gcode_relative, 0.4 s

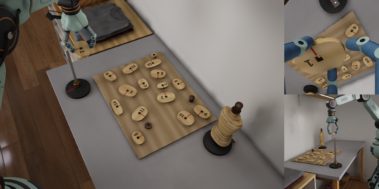R 501 307 307, 1 -1 -100, 99 15 1, 59, tips 0 -39 146, 28 16 146, -34 21 147. Base. Camera 162 -385 961, 43 43 -80, 73 -68 2

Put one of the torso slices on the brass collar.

G91 G1 X-13.9 Y58.4 Z18.2 A0.1 B-0.2 C10.5 S44.2
